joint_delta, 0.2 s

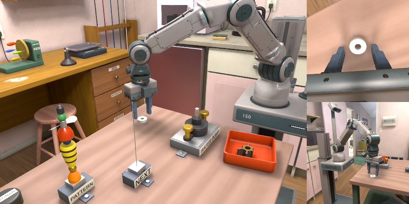R joints 22 43 -24 77 18 63 63, 547 -364 992, 0 -1 -100, -93 36 -1, 51. Torso joints 538. Base. Camera 1187 113 1395, -76 -50 -41, -54 84 -3

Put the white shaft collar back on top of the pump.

R504508505507507485495500 B500500500
